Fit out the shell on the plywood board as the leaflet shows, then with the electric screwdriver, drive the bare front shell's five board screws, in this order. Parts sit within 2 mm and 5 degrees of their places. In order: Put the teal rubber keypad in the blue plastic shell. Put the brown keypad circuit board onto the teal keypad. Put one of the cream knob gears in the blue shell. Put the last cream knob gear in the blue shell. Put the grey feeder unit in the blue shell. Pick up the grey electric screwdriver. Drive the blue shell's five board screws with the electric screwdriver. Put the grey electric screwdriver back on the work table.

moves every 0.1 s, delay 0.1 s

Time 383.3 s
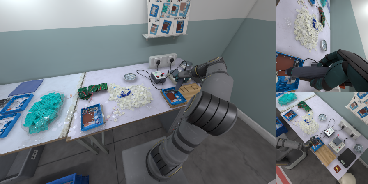C545 R570597374516589542408498539031t513515605i521558605m506558605e542551284 E483545

R499499498
R499499498500500498500
R499499498501500499500
hold
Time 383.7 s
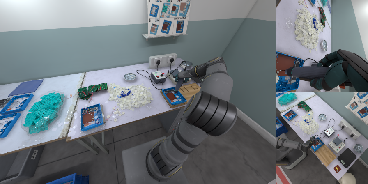C545 R570597374516589542408499539031t513515605i521558605m506558605e542551283 E483545

hold
hold
hold
hold
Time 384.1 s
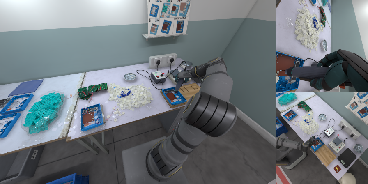C545 R570597373517589543408499539031t513515605i521558605m506558605e541550283 E483545

Rt502521495
hold
hold
R500503500
